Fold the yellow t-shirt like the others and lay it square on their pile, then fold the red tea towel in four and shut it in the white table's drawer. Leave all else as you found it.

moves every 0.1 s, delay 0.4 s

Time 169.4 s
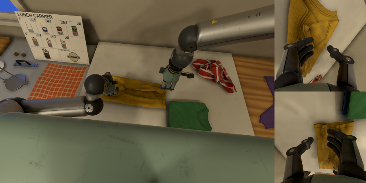C565 R541643335502599514485514402038t500471645i523527647m500527646r477527647e601532309 L465646333504587550481452586039t500529645i523473646m500473646r477473646e389606281 E506564

R500496500499517502500 L501492500e500501498
R501495500499518502500 L501492499e500501498
R501495499499518502500 L500492499
R500496500499519502500 L500492500
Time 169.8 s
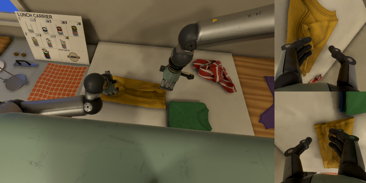C565 R541642335502599513472513405048t500466645i523532647m500532646r477532647e601532309 L465645333504587550481452586048t500533645i523468646m500468646r477468646e388607280 E506564

R500496500499519501500 L501491501
R501496500499518501500 L501492500
R500496500499518502500 L500492500
R501496500498518502500 L500491500
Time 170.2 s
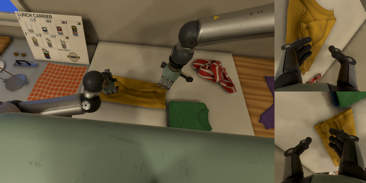C565 R541641335502599511447511416048t500466645i523532647m500532646r477532647e601532308 L465641334504587550481452586048t500534645i523468646m500467646r477468646e388607279 E506564

R501495499498518502500 L501491500
R500495500499518502500e499500500 L501492500
R500496500499519501500e498499501 L501492500
R500496500499519501500 L500492500
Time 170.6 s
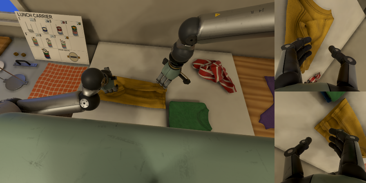C565 R541639336502600510425508434048t500466645i523532647m500533646r477532647e602533308 L465638334504587550481452586048t500534645i523468646m500467646r477468646e388605281 E506564

R501496500499517502500 L500492500
R501496500499516502500 L501493500
R501496500499514501500 L501494499
R501497499499511501500 L501495499
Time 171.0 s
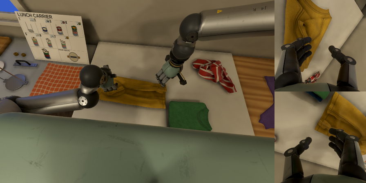C565 R541637336502600507410505457048t500466645i523532647m500533646r477532647e602534308 L465635335504587550481452586048t500534645i523468646m500467646r477468646e387604282 E506564

R500498499500507501500 L500496500
R500498499500505500500
hold
hold
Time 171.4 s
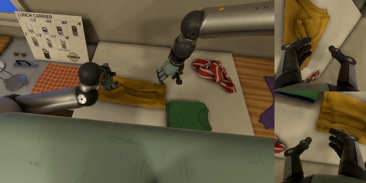C565 R541636336501600506402502481048t500466645i523532647m500533646r477532647e603535308 L465632335504587550481452586048t500534645i523468646m500467646r477468646e387604284 E506564

hold
B498497497
B491489487
B482478475
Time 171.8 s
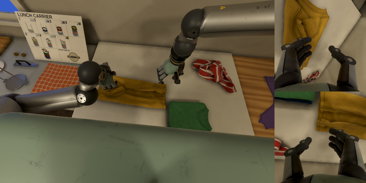C565 R541636336501600505401502489048t500466645i523532647m500533646r477532647e604535307 L465631335504587550481452586048t500534645i523468646m500467646r477468646e388603284 E506564

B473467464
B466459455
B463456450
L502498497 B464457451
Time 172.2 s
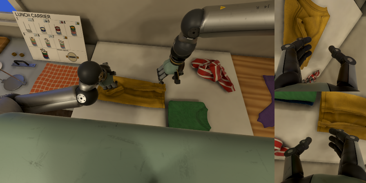C565 R542636336502600505401502489048t500466645i523532647m500533646r477532647e605535306 L466632335505587549481452586048t500534645i523468646m500467646r477468646e389603283 E506564

R496500500500500500500 B466461455
B472467462
B480477472
B490488485
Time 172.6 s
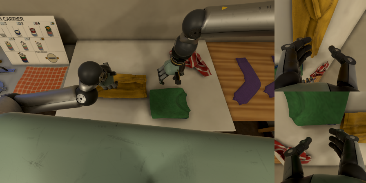C565 R542636336501600505401502489048t500466645i523532647m500533646r477532647e604535307 L465631335504587550481452586048t500534645i523468646m500467646r477468646e387603284 E506564

hold
hold
hold
hold
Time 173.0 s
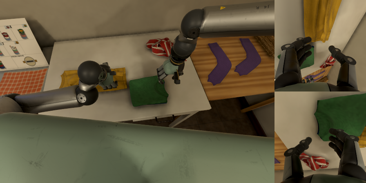C565 R541636337501600506401501489048t500466645i523532647m500533646r477532647e602535309 L465631336504587550481452585048t500534645i523468646m500467646r477468646e386603285 E506564

hold
hold
hold
hold
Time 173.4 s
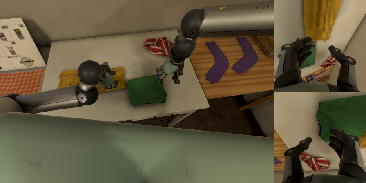C565 R542636336501600505401502489048t500466645i523532647m500533646r477532647e605535307 L466632335505587549481452586048t500534645i523468646m500467646r477468646e389603283 E506564

hold
hold
L501499499
L502498502502501501500
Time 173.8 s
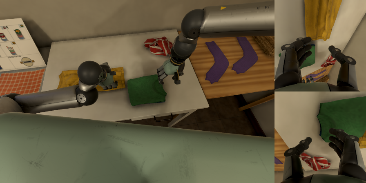C565 R541636336501600505401501489048t500466645i523532647m500533646r477532647e604535308 L465631336504587550481452586048t500534645i523468646m500467646r477468646e387603284 E506564

L505498509505502503500
L508497516507504504500
L512496522510506505500
L517494528513507507500
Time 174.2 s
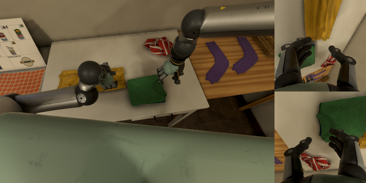C565 R541636336501600505401502489048t500466645i523532647m500533646r477532647e604535307 L465631336504587550481452586048t500534645i523468646m500467646r477468646e388603284 E506564

L522492531515509508500
L528491534517513508500
L534491535518516508500
L542491535519519510500
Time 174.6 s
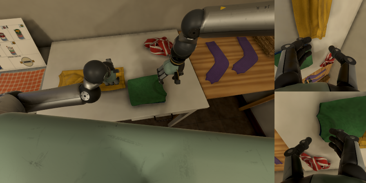C565 R541636336501600505401502489048t500466645i523532647m500533646r477532647e604535307 L469630343502581558489442581049t500534645i523468646m500467646r477468646e389603287 E506564

L547494532518521510500e516485527
L551498529517525511500e516486523
L552506523514527512500e515484522
L549514518511529514500e515479523
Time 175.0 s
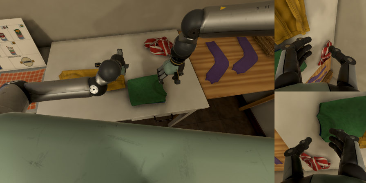C565 R541636336501600505401502489048t500466645i523532647m500533646r477532647e604535307 L480627359505565576511424564049t500534645i523468646m500467646r477468646e394598297 E506564

L541523515507529516500e514474523
L528532515503528518500e514469523
L513538516498527520500e514465522
L497537517494524521500e514462520
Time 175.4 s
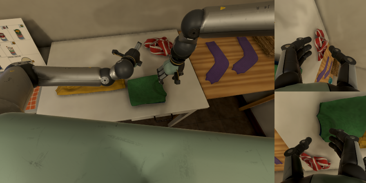C565 R541636336501600505401502489048t500466645i523532647m500533646r477532647e604535307 L502625373523547585543416534049t500534645i523468646m500467646r477468646e401589310 E506564

L487527517490521520500e513459518
L484512513486517517500e512463514
L482499508484513515500e511465511
L479492504483510513500e512468509
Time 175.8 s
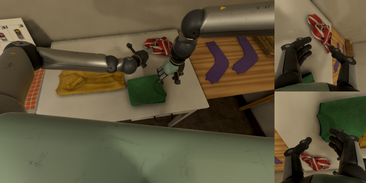C565 R541636336501600505401502489048t500466645i523532647m500533646r477532647e604535307 L516638381544551574572431505049t500534645i523468646m500467646r477468646e407576320 E506564

L474488501482506512500e511469507
L469485497481503512500
L465485492481501513500
L461489485481500514500e513477503
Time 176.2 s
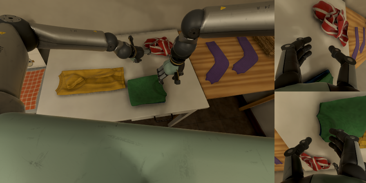C565 R541636336501600505401502489048t500466645i523532647m500533646r477532647e604535307 L510646386545574551587452494049t500534645i523468646m500467646r477468646e412560326 E506564

L456494479482499515500e510477502
L455498476484499515500e508481501
L457497476486499515500e508485501
L463495480488499513500e509488502
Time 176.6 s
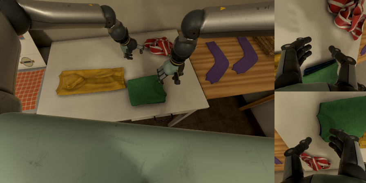C565 R541636336501600505401502489048t500466645i523532647m500533646r477532647e604535307 L496641385532591526594467500049t500534645i523468646m500467646r477468646e415547328 E506564

L472496484491498509500e509493502
L481496489494498507500
L490497493
hold
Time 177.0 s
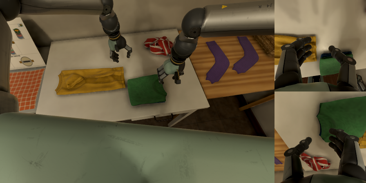C565 R541635336501600505401502489048t500466645i523532647m500533646r477532647e604534307 L476639375511599503599489507049t500534645i523468646m500467646r477468646e416537327 E506564

L499500498499500501500
hold
hold
R495499499t500502500i500498500m500498500r500498500 Lt500498500i500501500m500501500r500501500
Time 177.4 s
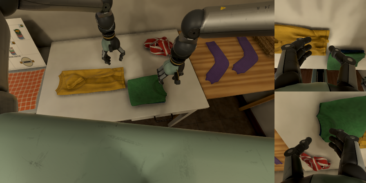C565 R541636336501600505401502489048t500466645i523532647m500533646r477532647e604535307 L467638370501600494599499511049t500534645i523468646m500467646r477468646e417535327 E506564

R488499499i500499500m500499500 Lm500500501
R480499498t500506499i500497499m500497499r500496499 L501500499t500494499i500503500m500502500r500503500
R472500498500500501500t500501500i500499500m500499500r500499500 L501502499t500499500i500502500m500502500r500502500
R463500498t500504500i500497500m500497500r500497500 L502503499t500496499r500502500
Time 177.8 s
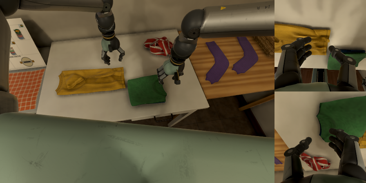C565 R541636336501600505401502489048t500466645i523532647m500533646r477532647e604535307 L467638370500600493599500511049t500534645i523468646m500467646r477468646e418535328 E506564

R457500499500499501500t500499500i500499500m500499500r500500501 L502503499500500501500t500501500m500502500
R454501499500499501500r500501500e462503515 L502504499m500501500
R454501499501499502500i500501500r500501500e461502512 L502505498
R456501499 L501505498
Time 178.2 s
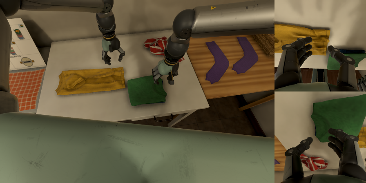C565 R533636336500600505401501489043t500470644i523530646m500530646r477530646e597536311 L467639370500600493599500511044t500530645i523470646m500469646r477470646e418536328 E506564

R459502499 L501505499500500501500
R462503500500500502500 L502506499
R464504500 L502508498500500501500
R468504501500499502500 L502508498
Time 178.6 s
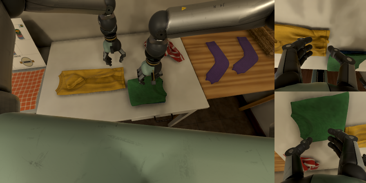C565 R513636336499600506401499487042t500469645i523529646m500529646r477530647e581536317 L468641370499600493599501511043t500531645i523470646m500470646r477470646e420537328 E506564

R469504501 L502508499501500501500
R473505502501499501500 L501508499501499501500
R475506501501500502500 L501508499500499501500
R478510502 L500509499
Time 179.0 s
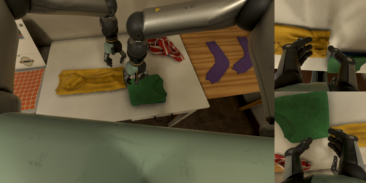C565 R496637336497600506401498487043t500469644i523530646m500529646r477530647e566539320 L469643370498600492599502511043t500531645i523470646m500470646r477470646e422538329 E506564

R481515503e478508499 L501510498
R483520503 L501511498
R485522502 L501511499
R490520501 L501510498
